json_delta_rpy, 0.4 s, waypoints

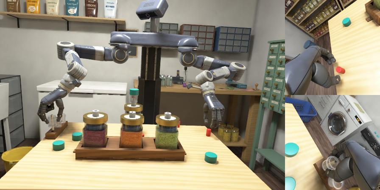R 456 -468 901, 0 0 -100, 50 -87 0, 28, tips 15 24 124, 24 67 125, 7 67 125, -10 41 57, -22 41 52. L 396 258 885, -1 -1 -100, -97 -24 1, 40, tips 15 -19 124, 23 -74 126, 6 -75 125, -10 -40 66, -21 -39 59. Base. Camera 1277 -132 1187, -98 6 -19, 5 100 5

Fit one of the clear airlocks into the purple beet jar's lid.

{"right": {"position": {"x": 24.1, "y": 41.2, "z": 65.9}, "rotation": {"roll": 0.5, "pitch": 0.2, "yaw": 12.0}, "grip": 0.13, "thumb": {"thumb_x": 2.6, "thumb_y": 29.2, "thumb_z": -10.7}, "index": {"index_x": -2.4, "index_y": -16.4, "index_z": -5.1}, "middle": {"middle_x": -0.7, "middle_y": -15.5, "middle_z": -6.0}, "ring": {"ring_x": -0.9, "ring_y": 1.6, "ring_z": -1.5}, "little": {"little_x": 0.4, "little_y": 0.0, "little_z": 0.0}}, "left": {"position": {"x": -0.2, "y": 0.0, "z": 0.1}, "thumb": {"thumb_x": -0.1, "thumb_y": -0.2, "thumb_z": 0.0}, "index": {"index_x": 0.0, "index_y": 0.3, "index_z": 0.0}, "middle": {"middle_x": 0.0, "middle_y": -0.2, "middle_z": 0.0}, "ring": {"ring_x": 0.0, "ring_y": 0.0, "ring_z": -0.4}, "little": {"little_x": 0.2, "little_y": 0.0, "little_z": 0.1}}, "base": {"forward": -0.1, "left": 0.0, "turn_left": 0.0}}
